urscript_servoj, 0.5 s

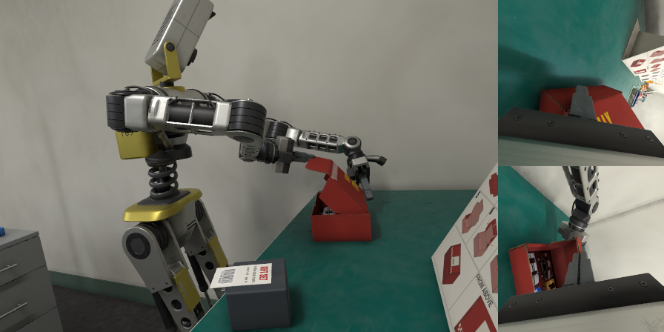R joints 79 -2 -113 106 -4 -81 24, 431 156 209, 86 44 -27, 30 0 96, 2. L joints 58 28 -61 40 108 -63 -3, 603 181 65, 20 -68 -71, 1 -72 69, 0. Torso joints 451. Base. Camera 565 -888 379, -31 94 -16, 95 29 -13
servoj([1.3861, -0.0323, -1.9758, 1.8472, -0.0684, -1.4093, 0.4269]) # right
rq_move(251) # right
servoj([1.0124, 0.4854, -1.0692, 0.7021, 1.8936, -1.1005, -0.0538]) # left
rq_move(255) # left
set_torso([0.451])
set_base([0.000, 0.000, 0.0000])

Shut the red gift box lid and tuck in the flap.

servoj([1.2814, -0.1208, -2.1846, 1.6506, -0.4592, -1.5390, 0.5089]) # right
rq_move(255) # right
servoj([1.0068, 0.4891, -1.0712, 0.7133, 1.8935, -1.0997, -0.0447]) # left
set_base([0.000, 0.000, -0.0001])
